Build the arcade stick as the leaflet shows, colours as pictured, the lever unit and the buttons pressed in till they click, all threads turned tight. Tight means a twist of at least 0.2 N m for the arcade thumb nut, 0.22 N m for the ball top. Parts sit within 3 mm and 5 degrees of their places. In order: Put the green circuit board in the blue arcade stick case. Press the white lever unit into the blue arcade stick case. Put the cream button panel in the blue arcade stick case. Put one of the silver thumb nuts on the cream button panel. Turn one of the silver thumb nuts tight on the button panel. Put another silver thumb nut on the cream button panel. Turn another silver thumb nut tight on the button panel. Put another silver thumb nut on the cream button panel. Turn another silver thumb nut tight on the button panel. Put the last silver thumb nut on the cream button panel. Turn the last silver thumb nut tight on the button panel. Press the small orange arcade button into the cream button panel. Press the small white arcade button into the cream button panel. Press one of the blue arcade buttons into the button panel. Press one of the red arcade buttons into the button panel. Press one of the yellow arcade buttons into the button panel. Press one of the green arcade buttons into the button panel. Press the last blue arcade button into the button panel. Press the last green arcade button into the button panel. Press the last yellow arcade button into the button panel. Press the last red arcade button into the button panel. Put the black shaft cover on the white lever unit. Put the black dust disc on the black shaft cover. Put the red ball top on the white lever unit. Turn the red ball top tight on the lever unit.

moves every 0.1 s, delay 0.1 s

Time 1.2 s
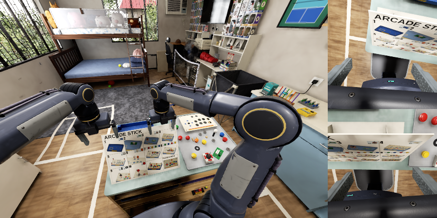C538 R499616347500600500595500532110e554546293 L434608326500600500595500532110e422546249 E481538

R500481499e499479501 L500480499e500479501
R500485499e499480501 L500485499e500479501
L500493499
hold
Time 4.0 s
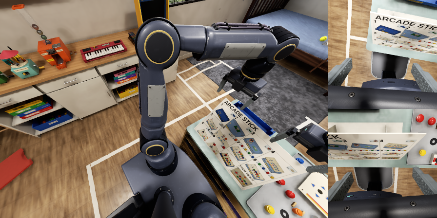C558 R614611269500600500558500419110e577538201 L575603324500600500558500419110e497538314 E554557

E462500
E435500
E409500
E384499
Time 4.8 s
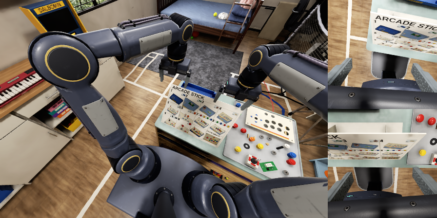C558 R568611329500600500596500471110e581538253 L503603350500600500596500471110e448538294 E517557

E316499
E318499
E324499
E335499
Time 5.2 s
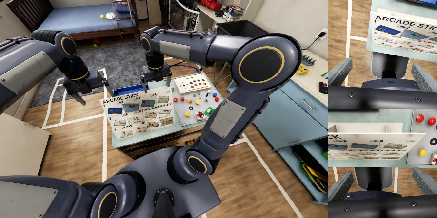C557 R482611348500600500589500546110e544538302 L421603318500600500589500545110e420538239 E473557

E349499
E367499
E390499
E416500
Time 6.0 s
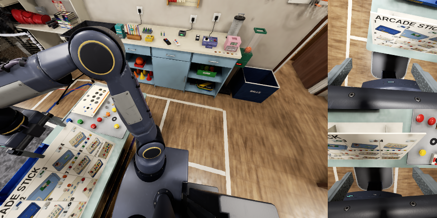C557 R395611282500600500513500599110e468538306 L385603214500600500514500599110e448538169 E418557

hold
hold
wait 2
B500501499
B500506496
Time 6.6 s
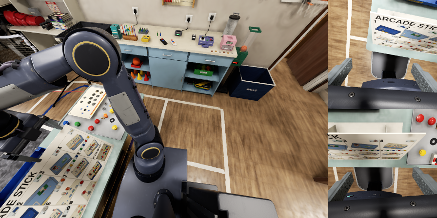C557 R394611280500600500512500599110e467538306 L385603212500600500512500599110e450538168 E417557

B499514492
B499523488
B499532483
B499539479
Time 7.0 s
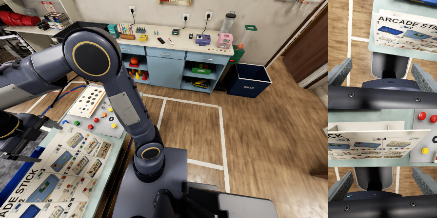C557 R394611280500600500512500599110e466538307 L385603212500600500512500599110e450538169 E417557

B499546474
B499552471
B499558467
B498563465
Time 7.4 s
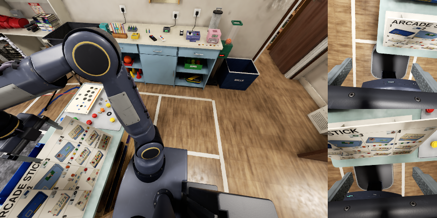C557 R394611280500600500512500599110e466538308 L385603212500600500512500599110e450538170 E417557

B498567463
B499570461
B499573459
B499575458
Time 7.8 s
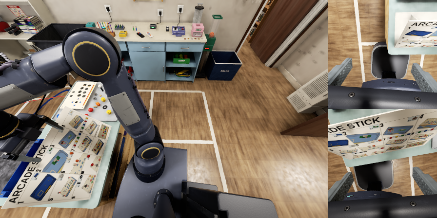C557 R394611280500600500512500599110e465538309 L385603212500600500512500599110e450538171 E417557

B499574459
B499575458
B499572460
B499570461
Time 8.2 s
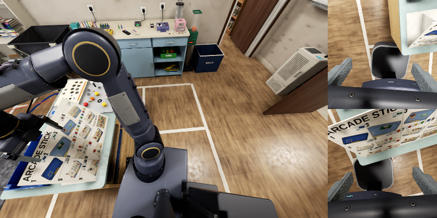C557 R394611280500600500512500599110e466538309 L385603212500600500512500599110e451538171 E417557

B499566463
B499563465
B499559468
B499552471
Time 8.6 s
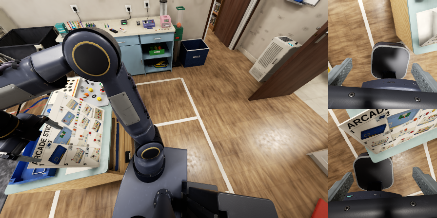C557 R394611280500600500512500599110e466538309 L385603212500600500512500599110e450538171 E417557

B499544475
B499538478
B499530483
B499523487
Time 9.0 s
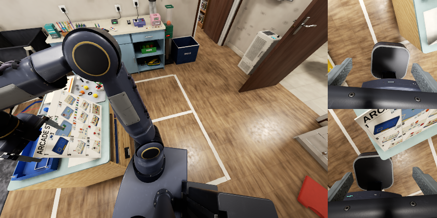C557 R394611280500600500512500599110e466538308 L385603213500600500512500599110e450538170 E417557

B499514493
B500507497
B501503498
B503504496
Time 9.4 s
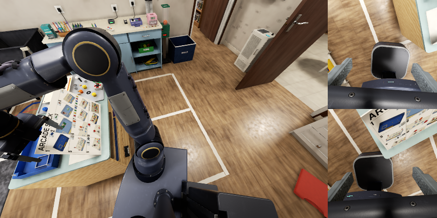C557 R394611280500600500512500599110e467538306 L385603213500600500512500599110e449538169 E417557

B506508494
B509512492
B512516489
B515519486
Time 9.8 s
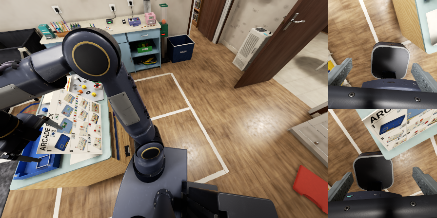C557 R394611280500600500512500599110e467538306 L385603212500600500512500599110e450538169 E417557

B517523483
B520526481
R501499499 B522529479
B525532477
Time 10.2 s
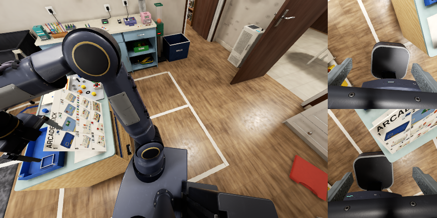C557 R394611280500600500512500599110e467538307 L385603212500600500512500599110e451538169 E417557

B527535474
B529538472
B531541471
B534544468
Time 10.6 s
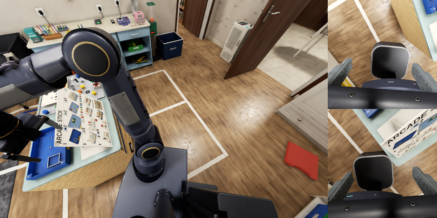C557 R394611280500600500512500599110e467538307 L385603212500600500512500599110e452538170 E417557

B536546466
B539548464
B540551463
B541552462
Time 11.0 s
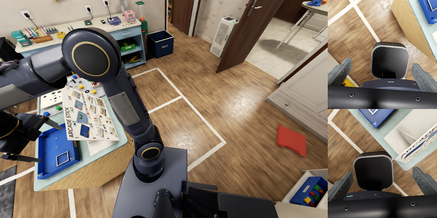C557 R394611280500600500512500599110e468538308 L385603213500600500512500599110e452538170 E417557

B543554460
B544555459
B545557458
B547559456
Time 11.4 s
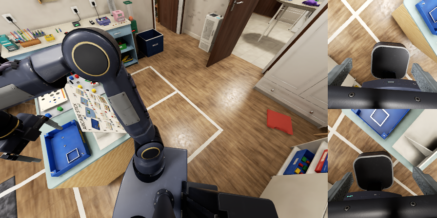C557 R394611280500600500512500599110e468538308 L385603212500600500512500599110e453538170 E417557

B547559457
B548560456
B549561454
B550562453
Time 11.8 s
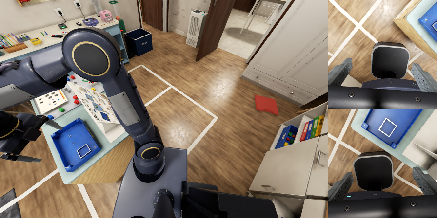C557 R394611280500600500512500599110e468538308 L385603212500600500512500599110e453538170 E417557

B551563453
B549561455
B549561455
B549562454
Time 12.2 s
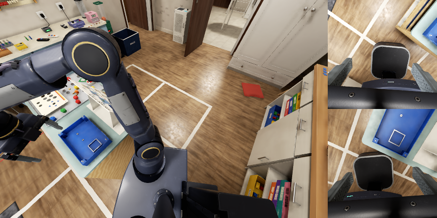C557 R394611280500600500512500599110e468538308 L385603212500600500512500599110e453538171 E417557

B549562454
B548560456
B548559457
B548560456
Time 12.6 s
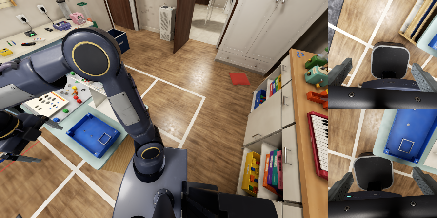C557 R394611280500600500512500599110e468538308 L385603212500600500512500599110e453538171 E417557

B546558457
B543555459
B542553460
B541552462
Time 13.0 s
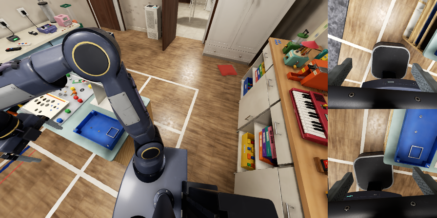C557 R394611280500600500512500599110e468538308 L385603213500600500512500599110e453538170 E417557

B541552462
B539549464
B535545467
B534544468
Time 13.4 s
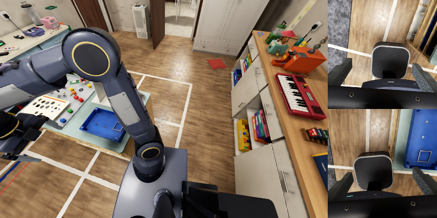C557 R394611280500600500512500599110e468538308 L385603213500600500512500599110e453538170 E417557

B532542470
B530538472
B528536473
B525532476
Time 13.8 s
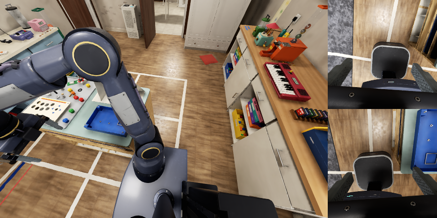C557 R394611280500600500512500599110e468538307 L385603213500600500512500599110e452538170 E417557

B523530478
B520526481
B517523484
B515520486
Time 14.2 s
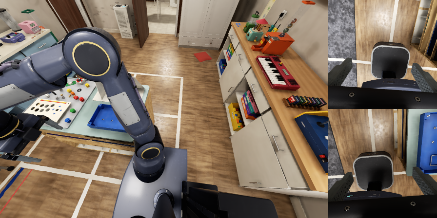C557 R394611280500600500512500599110e468538307 L385603213500600500512500599110e451538169 E417557

B512517488
B509512491
B507508494
B504505496
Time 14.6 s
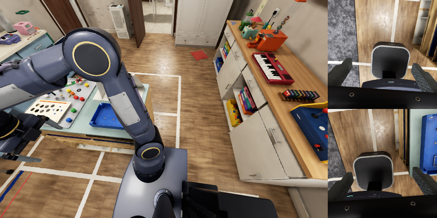C557 R394611280500600500512500599110e467538306 L385603213500600500512500599110e450538169 E417557

hold
hold
hold
hold
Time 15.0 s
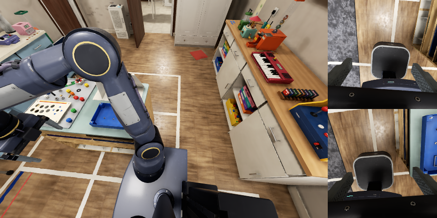C557 R394611280500600500512500599110e467538306 L385603212500600500512500599110e450538168 E417557

hold
hold
hold
B502500499
B506501498
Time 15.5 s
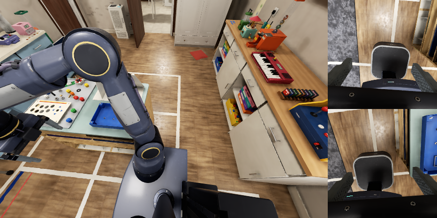C557 R394611280500600500512500599110e467538306 L385603212500600500512500599110e449538168 E417557

B513503497
B519505496
B526506494
B531506492
